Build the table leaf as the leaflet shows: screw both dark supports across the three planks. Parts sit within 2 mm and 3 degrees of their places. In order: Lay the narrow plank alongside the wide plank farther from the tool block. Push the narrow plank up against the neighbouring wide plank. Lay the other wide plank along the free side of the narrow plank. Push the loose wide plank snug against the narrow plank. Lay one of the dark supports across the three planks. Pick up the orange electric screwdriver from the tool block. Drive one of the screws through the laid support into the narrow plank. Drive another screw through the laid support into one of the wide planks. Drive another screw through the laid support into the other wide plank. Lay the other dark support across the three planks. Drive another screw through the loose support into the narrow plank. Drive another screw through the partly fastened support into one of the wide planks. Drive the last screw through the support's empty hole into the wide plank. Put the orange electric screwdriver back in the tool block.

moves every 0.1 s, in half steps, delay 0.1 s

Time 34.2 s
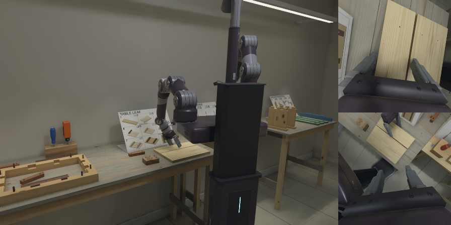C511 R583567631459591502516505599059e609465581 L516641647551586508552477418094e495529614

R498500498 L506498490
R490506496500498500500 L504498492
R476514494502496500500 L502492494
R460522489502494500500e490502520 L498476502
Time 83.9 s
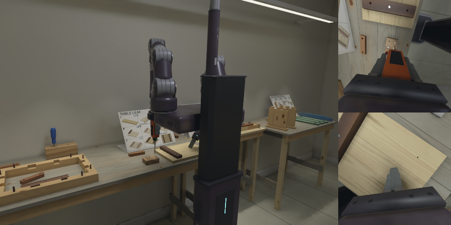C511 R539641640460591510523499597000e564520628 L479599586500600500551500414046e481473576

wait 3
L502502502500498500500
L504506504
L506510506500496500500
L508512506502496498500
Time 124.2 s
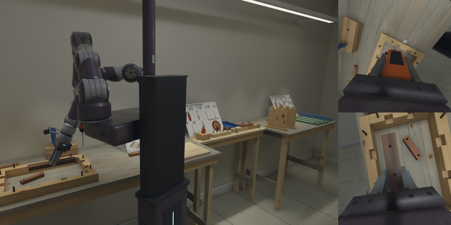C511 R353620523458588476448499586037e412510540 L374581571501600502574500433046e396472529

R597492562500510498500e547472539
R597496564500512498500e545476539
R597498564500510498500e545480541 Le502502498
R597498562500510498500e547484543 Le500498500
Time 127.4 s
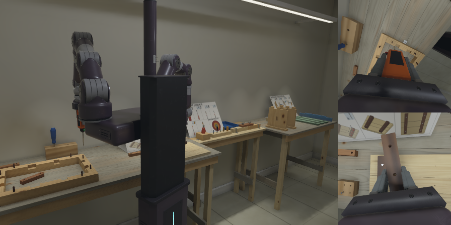C511 R512624634468588536574500567037e522505600 L375581572501600502574501433046e395472529

R602512518500518498500
R582522514500516498500
R560530509500512498500
R536534505502508498500
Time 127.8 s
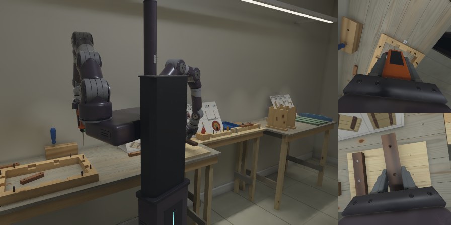C511 R533627638473588539582501557037e534511598 L375581572501600502574501433046e395472529

R516536500
R504528496
R500516496
R500506498
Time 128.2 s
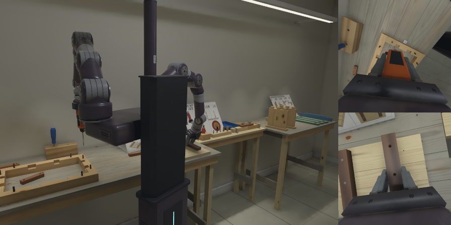C511 R538635639474588540584500554037e536519598 L375581572501600502574501433046e395472529

hold
hold
R500498496
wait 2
R498496496
R498496494
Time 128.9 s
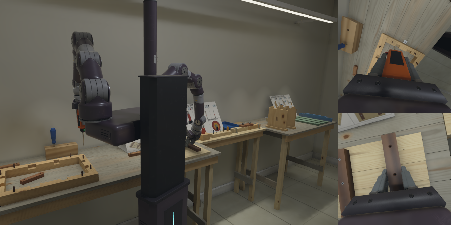C511 R538636639475588540584499554037e536520598 L375581572501600501574501433046e395472529

hold
hold
R508500502
R516502506
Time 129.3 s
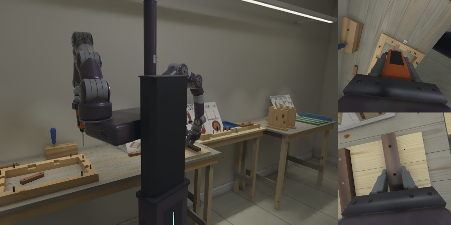C511 R538636639475588540584499554037e536520598 L375581572501600501574501433046e395472529

R528502511498500500500
R536504517
R532506515
R522508508
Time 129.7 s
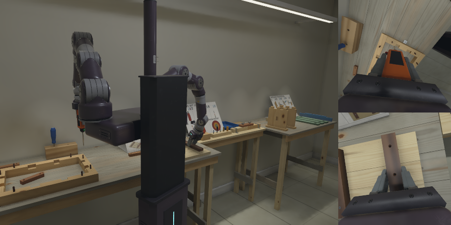C511 R543637641474588539584500554037e539523599 L375581572501600502574501433046e395472529

R512506504
R504506500
R500504498
R500502498
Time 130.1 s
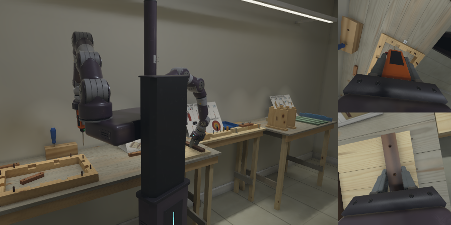C511 R546640643475588539584500554037e540526599 L375581572501600502574501433046e395472529

hold
hold
R500498496
R502496496500502500500
R502498496
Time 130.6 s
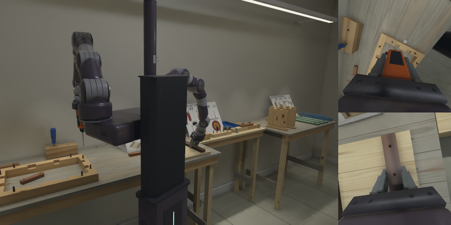C511 R546640643475588540584500554037e540526599 L375581572501600501574501433046e395472529

R500502496
hold
hold
hold
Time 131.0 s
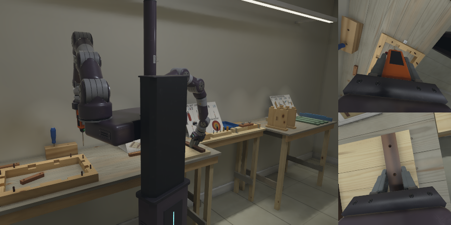C511 R546640643475588540585499553037e540526599 L375581572501600502574501433046e395472529

R500498498500500500500
hold
hold
hold
hold
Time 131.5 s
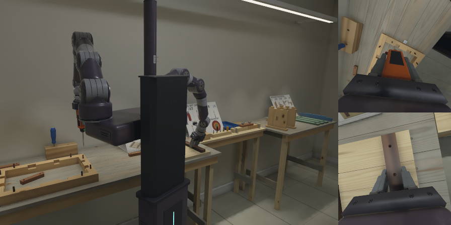C511 R546640643475588540585499553037e540526599 L375581572501600502574501433046e395472529

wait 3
R500496498500500500518 L500496494
R500498498 L496498484500496500500
R500496496 L493498470500492500500
R498490496 L487498448500486500500
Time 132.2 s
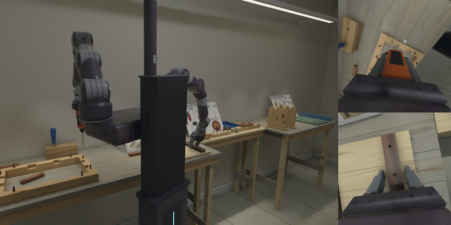C511 R546640643475588540585499553055e540526599 L375581570501600501575500434046e395472529

R498482496 L483498426500482500500
R498468496 L478500404500476500500
R500458496 L474500393500472500500
R500462496 L474500387498470500500
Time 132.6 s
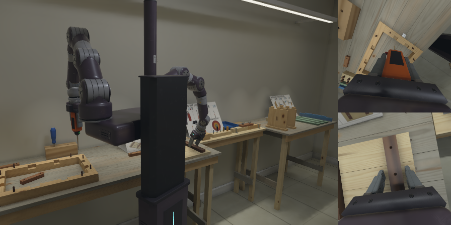C511 R546636643476588540585499553055e540523599 L371582556500600502583501444046e392467521

R500474498 L474502387498470500500
R500486498 L474502387498470500500
L474502387498470500500
L474502389498472500500
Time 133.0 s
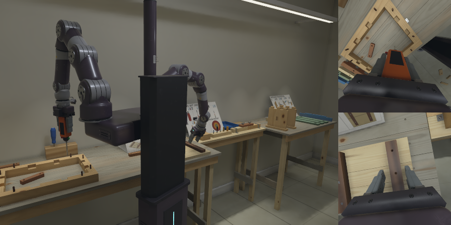C511 R546631643475588540585499553055e539517598 L365583532500600503594500465046e387463510

L472502389498472500500
L472502387498470502500
L474502389498470502500
L476502399498474500500
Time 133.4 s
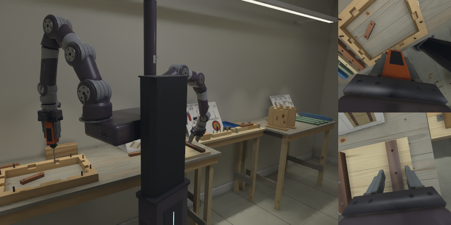C511 R546631643475588540585499553055e540517598 L360584508500600503599501486046e381461496

L480502414498478500500
L485500438498484500500
L489500462498490500500
L494498482
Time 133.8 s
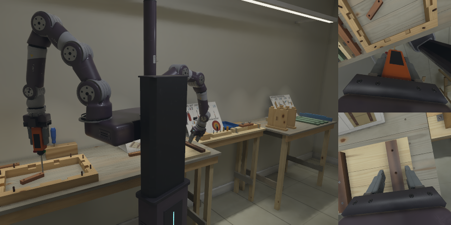C511 R546630643475588540585499553055e540517598 L356584490500600503600500502046e378461484

L496498494
L498498498
hold
hold
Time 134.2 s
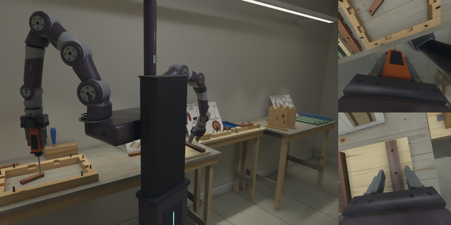C511 R546631643475588540585499553055e539517598 L355585488500600502600500504046e377462483

hold
L498498498
L496498498
hold
L498498498
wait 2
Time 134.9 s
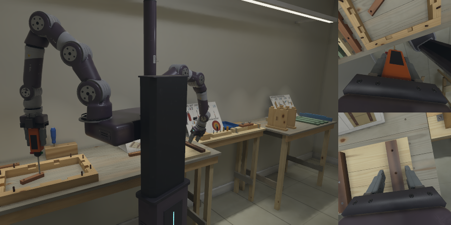C511 R546631643475588540585499553055e539517598 L355585488500600502600500504046e377462483

B500498499
B499493495
R500498500 B497484489
B494475482
B492467476
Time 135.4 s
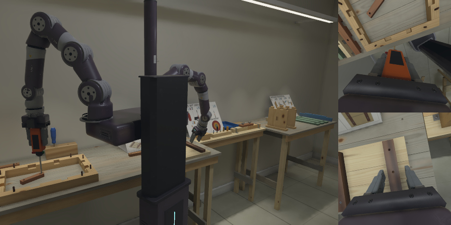C511 R550630643476588541586499552055e544517599 L356585491500600502600500503046e379462487

B491459470
B489452465
B488446461
B487442459
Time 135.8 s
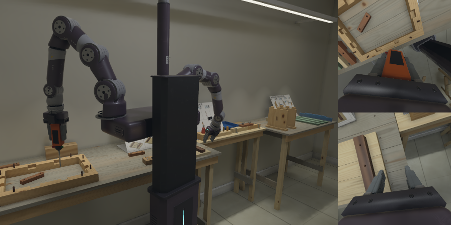C511 R578630645480588543590499544055e567517602 L371585511500600502600500494046e393462504

B485438455
B484436453
B484435453
B484434453
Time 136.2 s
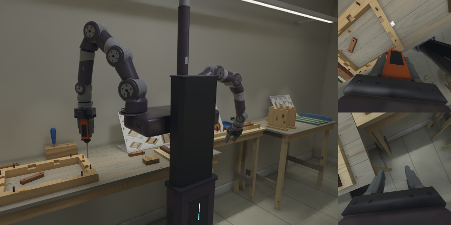C511 R619630644486588545595499532055e602517602 L396585539500600502598500481046e417462528

B485436453
B486439456
B487443459
B487447462
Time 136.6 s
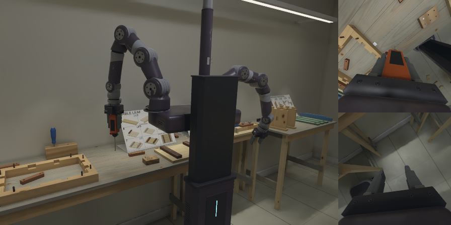C511 R662631637492588546598500518055e639517598 L427585563500600502594501467046e445462550

B489454466
B491460471
B493468477
L494500498 B495476483
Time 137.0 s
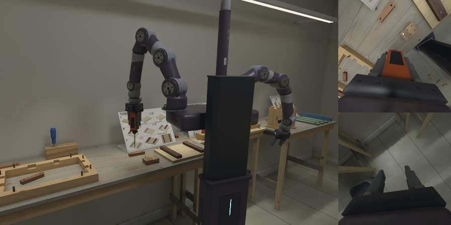C511 R693631627497588547600500508055e666517591 L451585579500600502591501457046e468462564

B497485489
B499493496
B502491500
B506479501
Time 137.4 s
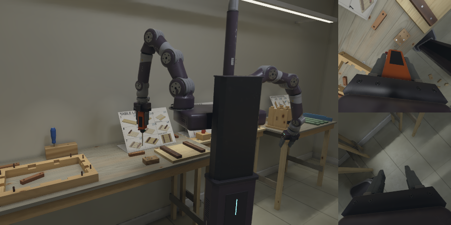C511 R703631623498588547600500504055e675517588 L460585583500600502589501454046e476462568

B510465500
B512454500
B514449501
B513451501
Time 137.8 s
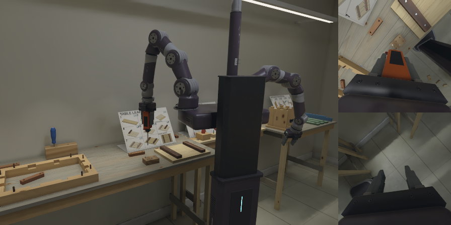C511 R714630630499588547600499504055e687518596 L471585590501600502589500454046e489462576

B511458500
B508470500
B504485501
hold
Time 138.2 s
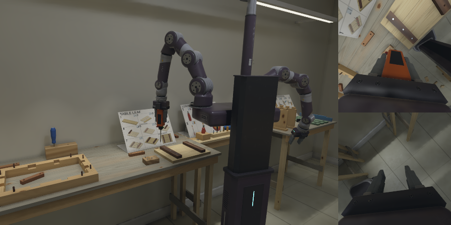C511 R731631642498588547600500505055e702517606 L488585602500600501589501454046e504462586

R494494494500500500500
hold
hold
hold
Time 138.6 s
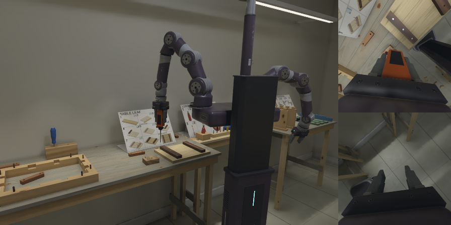C511 R730630642498588547600499505055e703517607 L487585601501600502589500455046e505462586

hold
hold
hold
hold
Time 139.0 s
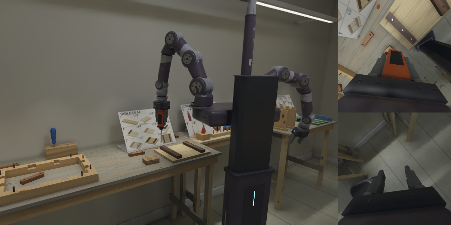C511 R731631642498588547600500505055e703517607 L488585601500600502589500455046e505462586

L492502488
L482506476
L467512457
L453520441
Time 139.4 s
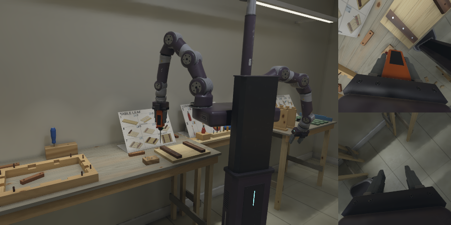C511 R731630642498588547600500505055e703517607 L486586599501600502589500455046e503463585

L447528433498502500500
L451532435
L463534451
L479534468
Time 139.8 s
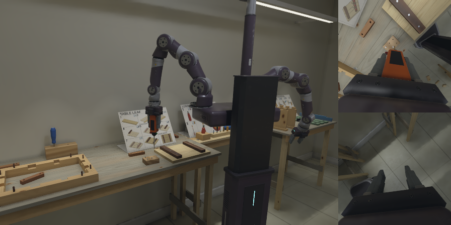C511 R731630642498588547600500505055e703517607 L476592586501600502589500454046e493468577

L490526484
L496516496
hold
L500500500
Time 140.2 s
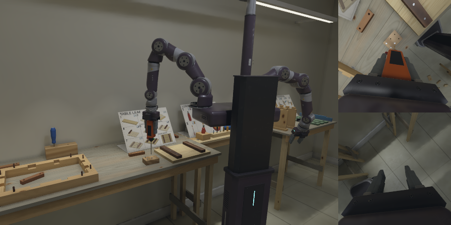C511 R731630642498588547600500505055e703517607 L473598582501600501589500454046e487473576

hold
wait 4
L502498500
hold
hold
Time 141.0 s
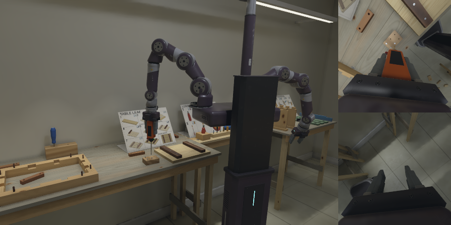C511 R731630642498588547600500505055e703517607 L473598582501600501589500454046e487473576

hold
L500500502
L500504504
L502510504
L502514504
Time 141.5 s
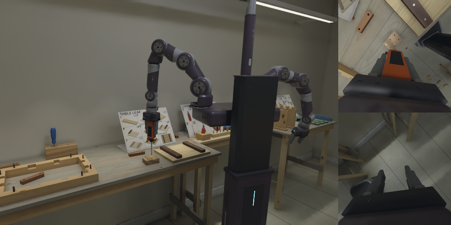C511 R731630642498588547600500505055e703517607 L474599582501600501589500454046e487474577

L500514504502500502500
L500514502
L500512500
L500510500
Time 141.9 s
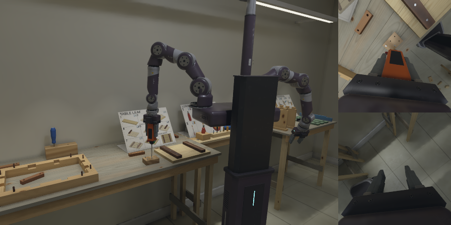C511 R731630642498588547600500505055e703517607 L474603583500600502589501454046e486477578

L500512500
hold
L498514500
hold
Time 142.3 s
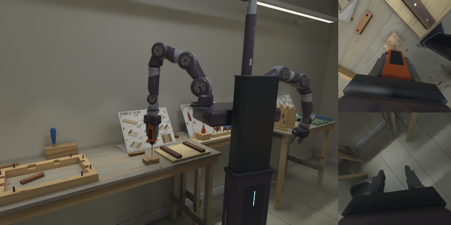C511 R731631642498588547600500505055e703517607 L474604583499600502589502454046e486478578

L498508498
L498504500
L498496500
L498486500
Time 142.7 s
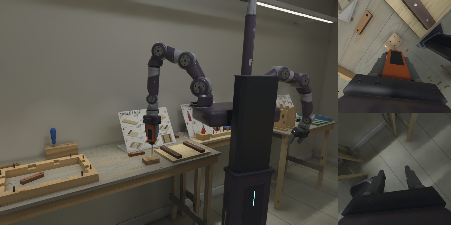C511 R731631642498588547600500505055e703517607 L474604583500600502589501454046e486478577

L498470500
L500456500
L502448498
L504446500500502500500
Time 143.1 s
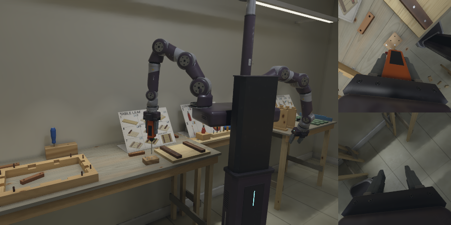C511 R731630642498588547600500505055e703517607 L474597583500600502589501454046e488473577

L514454510500504498500
L528468525500506498500
L549480543500510500500
L571488557500516500500
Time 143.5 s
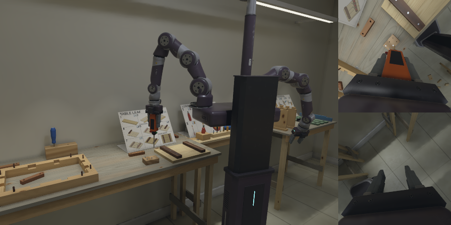C511 R731630642498588547600500505055e703517607 L479588587500600502587501451046e496465577

L583492566500518498500
L587492570502518498500
L587494570502518498500
L587494570502518498500
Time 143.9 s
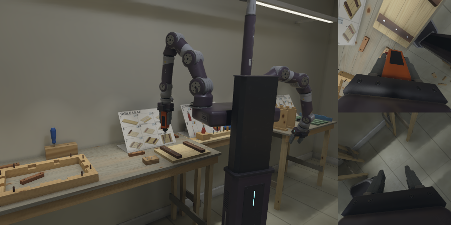C511 R731630642498588547600500505055e703517607 L497587602500600501580501440046e506463588

L585492570500520498500
L585492572500520498500
L585492572502518498500
L587492572502518498500
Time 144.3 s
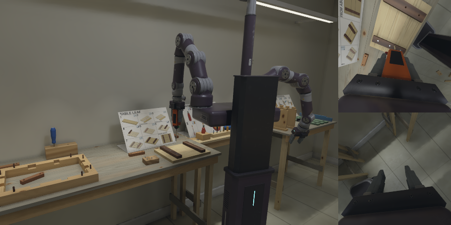C511 R731630642498588547600500505055e703517607 L515587617500600501570501429046e520462599

L589494570502520498500
L587496570502518498500
L583498568502518496500
L575502562502516496500
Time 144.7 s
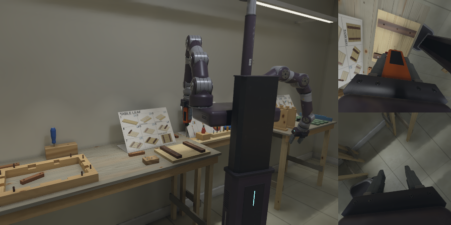C511 R731630642498588547600500505055e703517607 L534586632500600501560501420046e535463606

L555512543502512498500
L533522527502508498500
L516522514
L504518504
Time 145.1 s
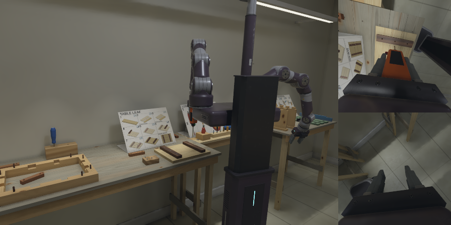C511 R731631642498588547600500505055e703517607 L545590641501600501553501415046e543468612

hold
L498500498
hold
hold
L490498492
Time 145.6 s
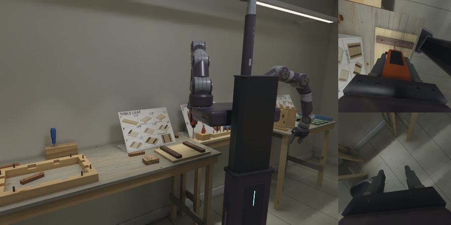C511 R731630642498588547600500505055e703517607 L545592641501600502554501416046e543470614

L478498482
L463496469
L447496457
L431498443
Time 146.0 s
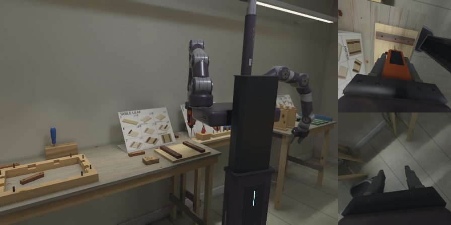C511 R731631642498588547600500505055e703517607 L539592637502600502553501415046e540469613

L419498432
L413498428498500502500
L411498426
L412500424
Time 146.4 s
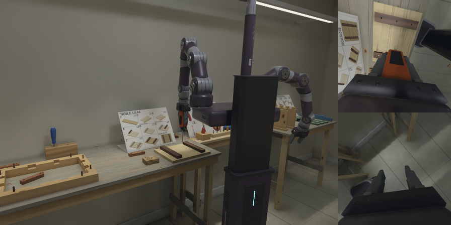C511 R731630642498588547600500505055e703517607 L522591623502600502553501415046e528467607

L412500422
L412502422
L412504422
L414504424
